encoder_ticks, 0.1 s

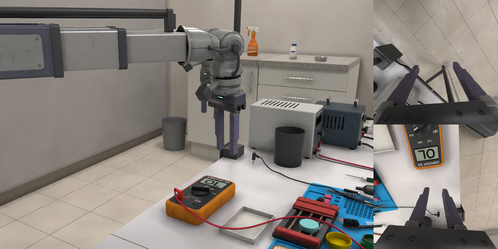R joints 0 92 104 4 -85 -19, 666 -158 93, 8 7 -99, -32 95 4, 30. L joints 0 155 188 0 -90 0, 793 170 92, 0 0 -100, 0 100 0, 80. Torso joints 591. Camera 251 -856 376, 39 88 -27, 91 -41 0
2053,92,104,2093,1078,1828,30,2048,155,188,2047,1024,2048,80,591

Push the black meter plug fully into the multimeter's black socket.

2019,112,123,2071,1103,2119,30,2048,155,188,2048,1023,2048,80,591
